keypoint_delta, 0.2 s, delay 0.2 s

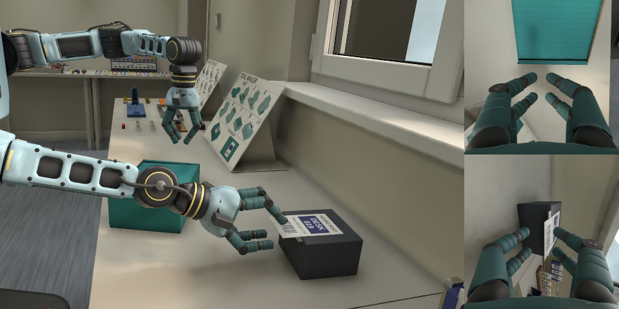R 86 323 579, 90 39 21, 38 -92 8, 35, tips 18 -26 131, 19 25 131, -19 26 131, -19 -25 131. L -117 261 919, 0 100 0, -100 0 7, 12, tips 18 14 131, 19 -14 131, -19 -14 131, -19 14 131. Base. Camera 397, 2 31 95, 100 -6 0

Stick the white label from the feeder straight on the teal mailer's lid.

R515498501502501498503492499t500500500i500500500m500500500r500499500 L500500500495500501504500500t500500500i500500500m500499500r500500500 B500500500
